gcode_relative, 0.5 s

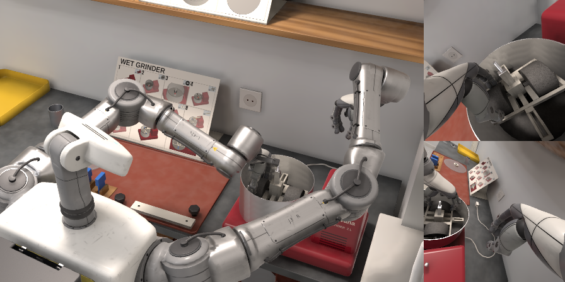R 776 -355 319, 0 0 -100, 53 85 0, 20, tips 16 33 134, 26 69 135, 7 69 135, -11 43 72. L 642 -161 150, -5 -1 -100, -100 -8 5, 66, tips 12 -10 133, 26 -92 135, 7 -92 135, -11 -45 64. Base. Camera -511 -596 1197, 72 37 -59, 46 -89 1

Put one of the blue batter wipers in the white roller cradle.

T2 G91 G1 X-0.2 Y0.4 Z0.5 A0.0 B0.0 C0.0 S83.0
T2 M100 (thumb) -1.3 3.8 0.1
T2 M100 (index) 0.1 -3.6 0.2
T2 M100 (middle) -0.1 -3.6 0.1
T2 M100 (ring) 0.0 1.0 4.6
